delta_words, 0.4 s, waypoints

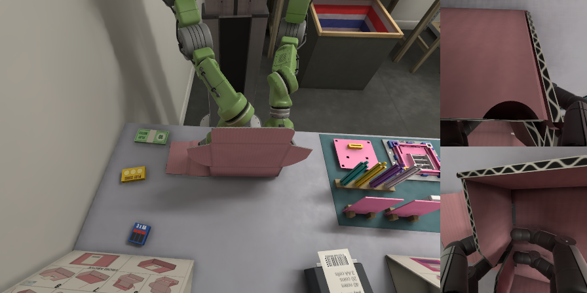R -37 657 381, -29 96 -1, 96 29 -2, 0, tips 18 -12 131, 18 4 129, -18 6 129, -18 -9 132. L 176 631 355, -1 80 -60, 100 0 -2, 40, tips 18 23 130, 18 -34 132, -18 -23 131, -18 21 130. Base. Camera 661, -1 84 55, 100 1 0

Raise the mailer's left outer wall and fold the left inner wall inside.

R left 4 down 12 away 4 tipaway 1 tipleft 2t500510494i500488492m500487492r500517489 L right 3 down 1 near 1 tipnear 2 ccw 1 tipright 1 close 4t500497500i500501500m500500499r500493501 B500500500
